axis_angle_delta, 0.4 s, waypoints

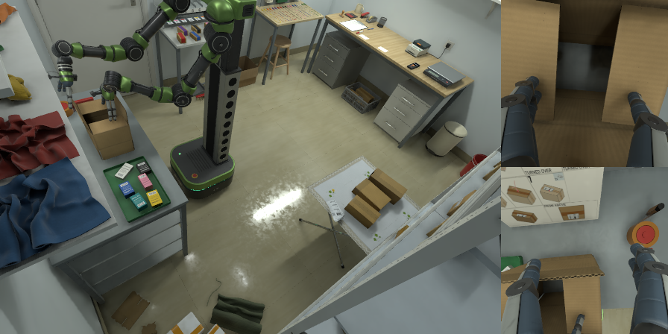R 782 -90 290, 31 0 -95, 1 -100 0, 126, tips 0 -76 146, 12 74 146, -12 74 147. L 621 7 223, 22 2 -98, 1 -100 -2, 126, tips 0 75 145, 12 -74 147, -12 -73 147. Base. Camera 809 1331 1333, -46 -43 -77, -81 57 16

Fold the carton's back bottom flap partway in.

right position: -5.7 -0.1 -0.9; rotation: -0.17 -0.32 0.93 0.4; gripper: 12.6; thumb: 0.0 0.0 0.0; index: 0.0 0.1 0.0; middle: 0.0 0.0 0.0
left position: -0.1 0.1 -0.3; rotation: 0.85 0.49 0.19 0.2; thumb: 0.0 0.0 0.0; index: 0.0 0.0 0.1; middle: 0.0 -0.1 0.0
base: 0.0 0.0 0.0
